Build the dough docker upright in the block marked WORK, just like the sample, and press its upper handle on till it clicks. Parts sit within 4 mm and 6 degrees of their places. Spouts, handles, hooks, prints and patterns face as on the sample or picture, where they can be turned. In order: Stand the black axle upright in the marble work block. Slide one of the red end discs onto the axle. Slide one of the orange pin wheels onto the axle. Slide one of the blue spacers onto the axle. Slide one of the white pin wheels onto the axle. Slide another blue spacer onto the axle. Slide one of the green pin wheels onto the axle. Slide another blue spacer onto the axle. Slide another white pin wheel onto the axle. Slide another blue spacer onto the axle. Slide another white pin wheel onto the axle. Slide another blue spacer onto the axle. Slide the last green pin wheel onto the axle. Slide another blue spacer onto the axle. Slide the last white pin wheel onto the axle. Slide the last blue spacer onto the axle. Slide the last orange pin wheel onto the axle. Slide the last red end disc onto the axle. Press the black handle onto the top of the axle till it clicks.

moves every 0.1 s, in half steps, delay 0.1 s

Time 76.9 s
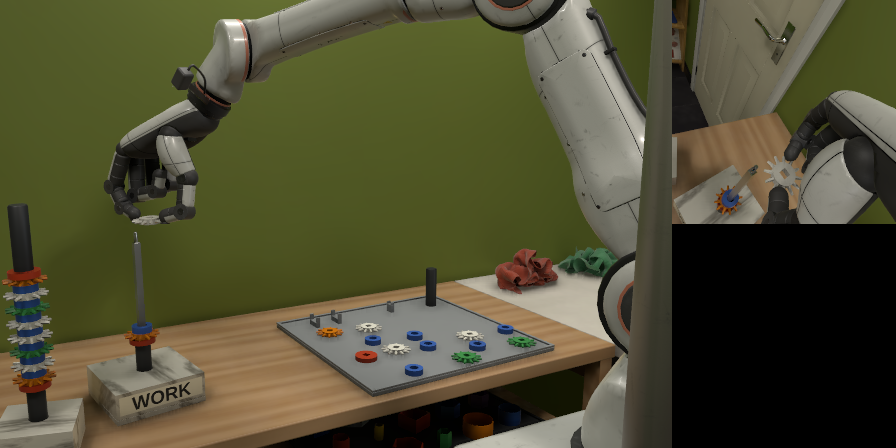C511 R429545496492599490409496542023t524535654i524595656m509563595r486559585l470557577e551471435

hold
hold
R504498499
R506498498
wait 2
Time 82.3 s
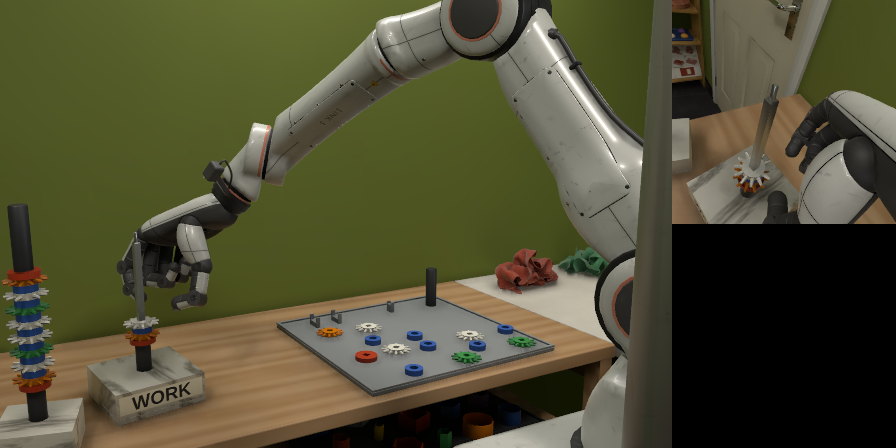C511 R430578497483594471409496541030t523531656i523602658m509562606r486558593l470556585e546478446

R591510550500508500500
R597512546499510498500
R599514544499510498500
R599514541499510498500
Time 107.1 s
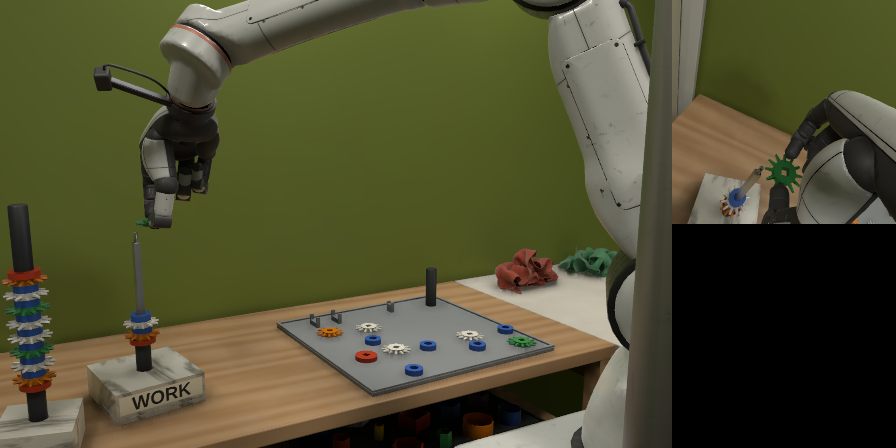C511 R431545490484599500465495594022t524537654i524598656m509563594r486559584l469558576e554468425

R480502491t500503499i500497499r500501499
R489504493t500502500
R496506495
R500508500
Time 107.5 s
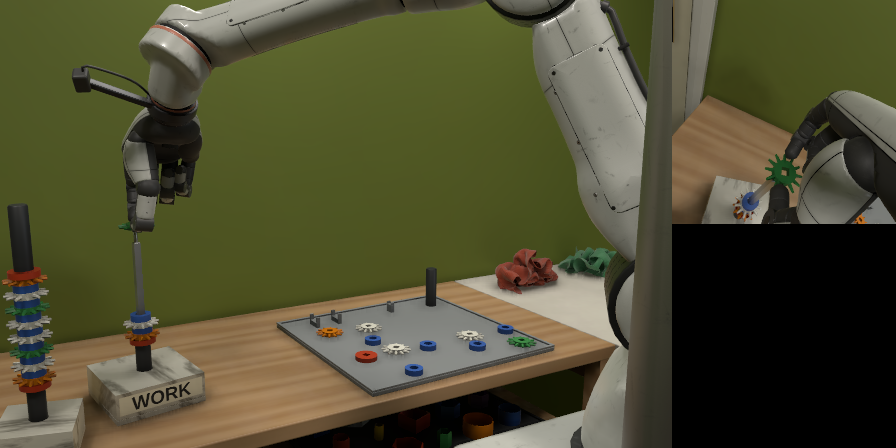C511 R427546488484599498465496593022t524537654i524597656m509563594r486559584l469558576e549470425

R503512500
R504514499
R503514498
R502512499
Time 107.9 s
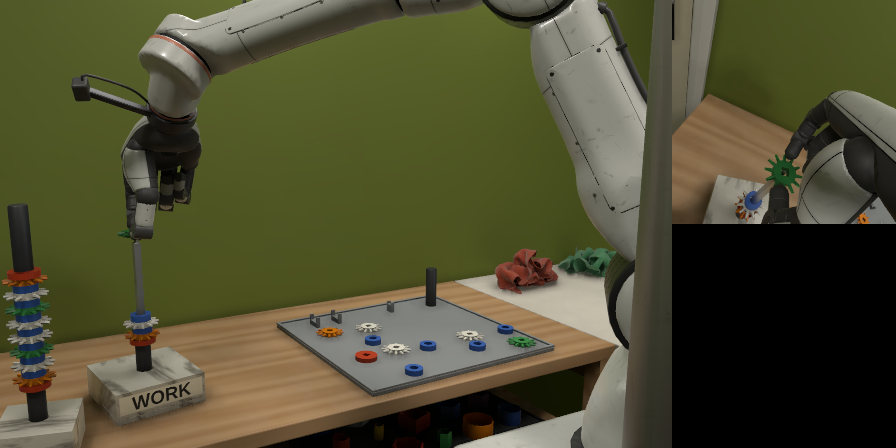C511 R426549488484599498465496593022t524537655i524597656m509563594r486560583l469558576e549470425

R501512502
R502512503
hold
hold
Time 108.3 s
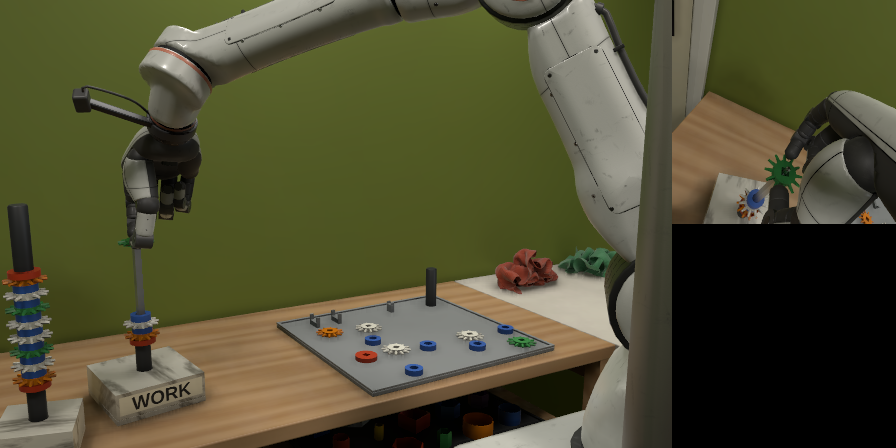C511 R426552488484599498465496593022t524537655i524597656m509563594r486560583l469558576e548470426

R503498498
hold
R502500499
R503512500500500503500
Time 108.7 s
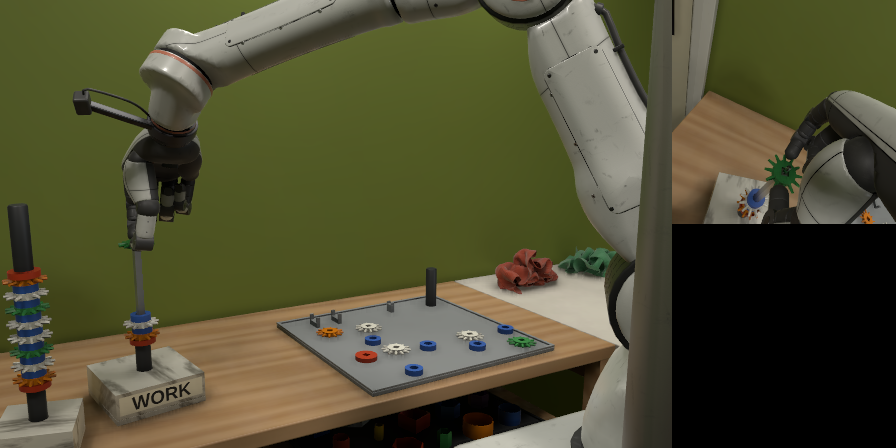C511 R426552488484599498465496593022t524537655i524597656m509563594r486560583l469558576e548470426

R504528499498500504500
R504544499496500508500t500503499
R504554499496500514500i500498500
R506562501494500518500
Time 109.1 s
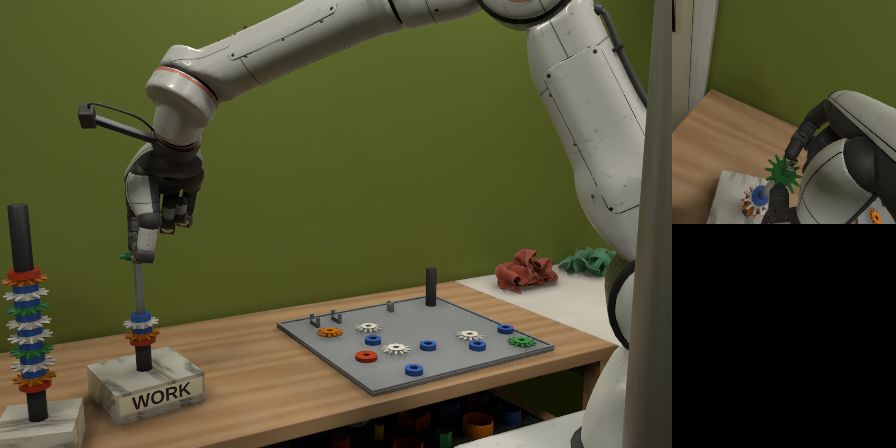C511 R426558488481598497465496593022t524537655i524597656m509563594r486560583l469558576e548470426

R506564501494500518500i500497499m500500499l500500499
R506558501496500514500t501504499i501496499
R504546499496500508500l501500500
R504532499m500500501r500500501l501500501
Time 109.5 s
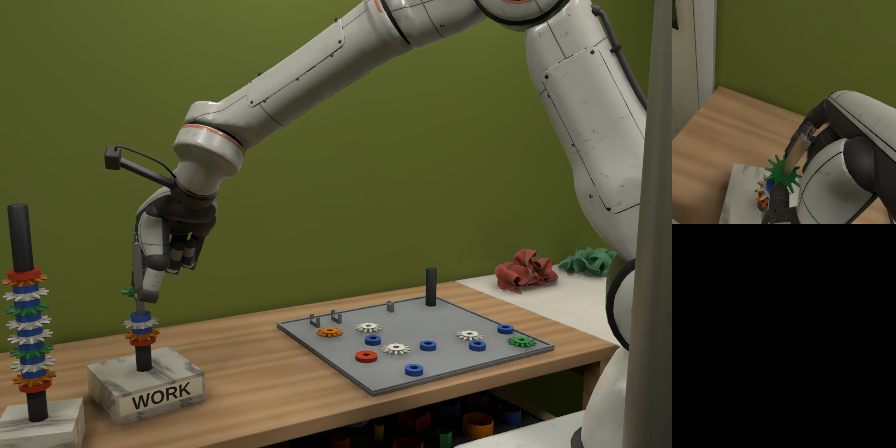C511 R425572488470595493465496593021t524537655i524597656m509563593r486560583l469558575e548471428

R504524499m500500502
R502512499r500499501l501500501
R502504499
Rm500500501
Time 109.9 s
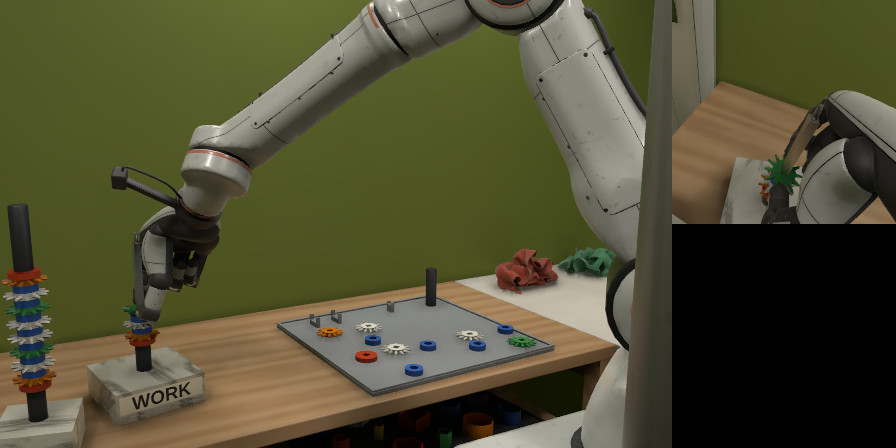C511 R425577488469595492465496594021t524537654i524597656m509563595r486559584l470558576e547472429

Rl500500501
Rr500500501
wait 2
R503498500
Rt500502499i500497499m500500502r500500501l501499501
R502496499501500502500t499498501i499501501m500499505r500498504l501500502
R503494500t499494502i499504502m500500508r500497505l500499502
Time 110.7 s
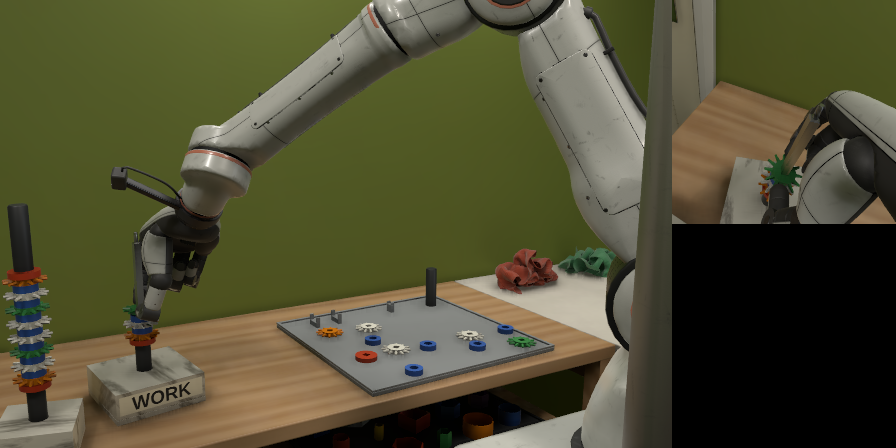C511 R426577488469595492465496594021t524537654i524597656m509563596r486559586l469557578e547472429

R510488503t499494502i499505502m500500507r500498505l500499502
R521482507r500500503l500500502
R536478513r500500502l501500502
R548480518r500501502l501500502
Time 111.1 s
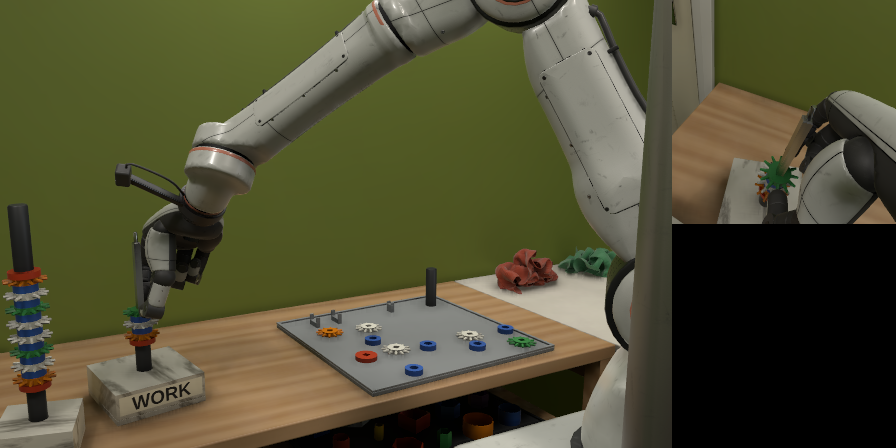C511 R427576488468595492465496594029t523532656i523602658m509562605r486556591l469556581e549471428

R561482523l500500502
R574480529l500500502
R586476531
R593474534l501499501
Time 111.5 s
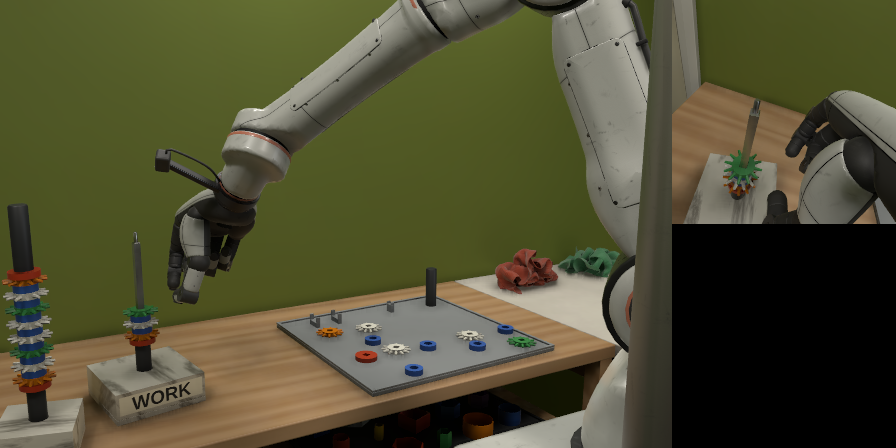C511 R438572493468594493465495594030t523531656i523602658m509562605r486557593l469556583e558467427

R597472536499500498500l501499501
R595474537
R595478537497500500500
R598484537
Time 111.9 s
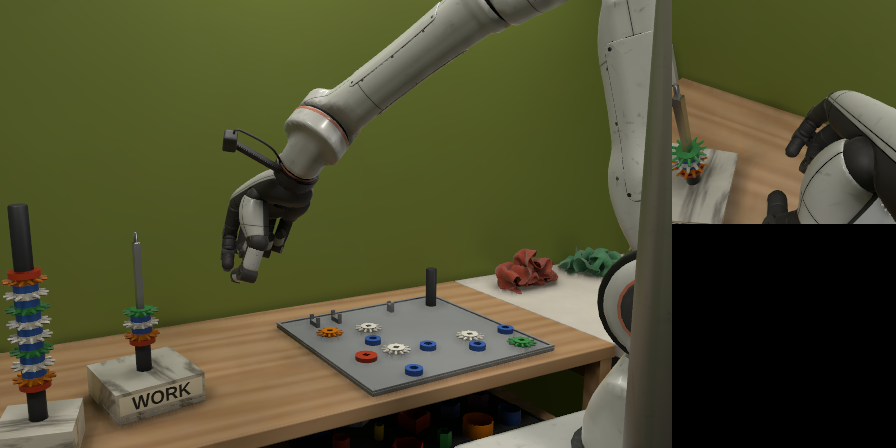C511 R460566501468594492465496594030t523531656i523602658m509562605r486557594l470555584e572463422

R599492539
R598498537499500498500
R597508538
R597518538499500498500
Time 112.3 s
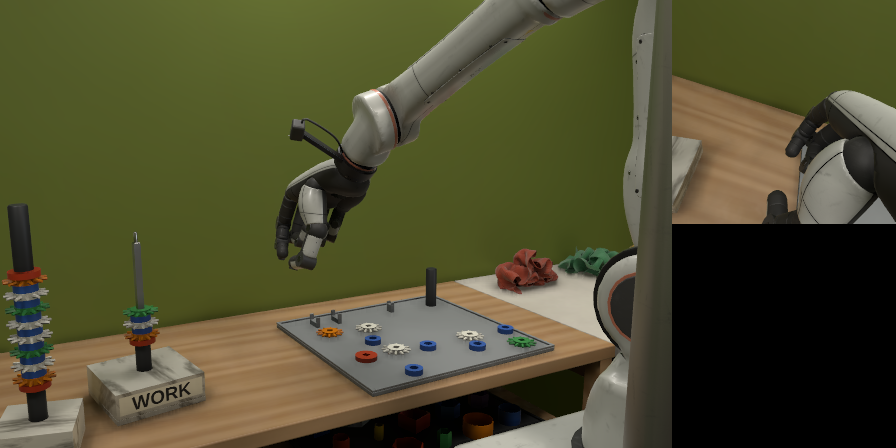C511 R482564509467594491465497594030t523531656i523602658m509562605r486557594l470555584e581462417

R595528537499500498500
R591536535499500498500
R590544533
R589550535
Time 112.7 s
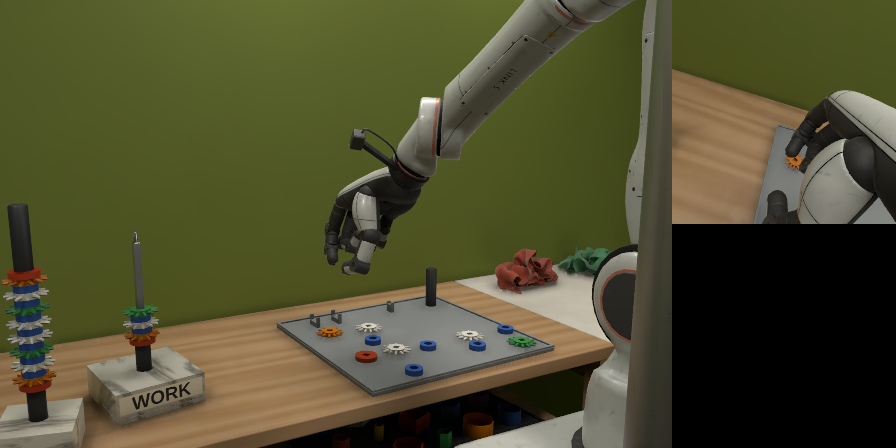C511 R502570517467594490465498594030t523531656i523602658m509562605r486557594l470555584e583462416

R586556534499500498500
R582558532
R579562529
R574564526
